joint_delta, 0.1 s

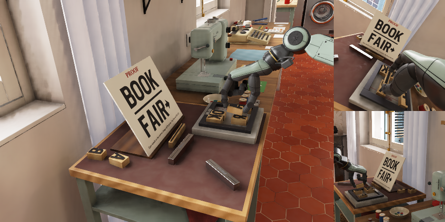R joints 35 -1 105 23 -64 -19, 545 -202 89, 18 12 -98, 95 -28 14, 27, tips 20 25 149, 19 89 150, 8 54 76, -13 51 67. Torso joints 740. Base. Camera 628 631 484, 16 -88 -44, -99 -14 -6

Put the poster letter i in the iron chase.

R559550457554389486485t501512498i502488498m500499500r500500500 B500500500
